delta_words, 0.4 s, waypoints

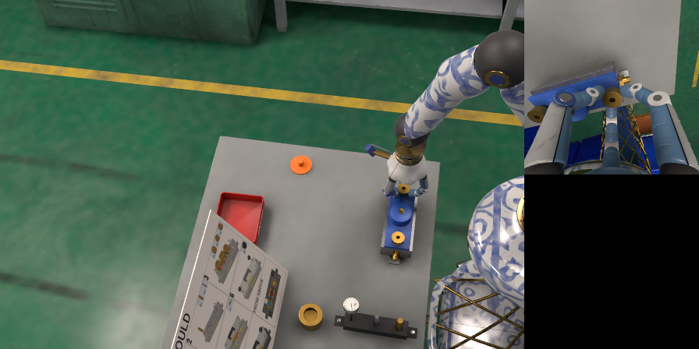R 209 1486 850, 2 100 0, 85 -1 53, 24, tips 0 -20 147, 19 11 147, -16 9 147. Base. Camera 1558, -7 85 52, 100 9 0

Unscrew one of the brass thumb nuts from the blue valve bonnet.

R right 1 away 2 tipnear 1 ccw 50 close 15t500509496i489493495m511493494
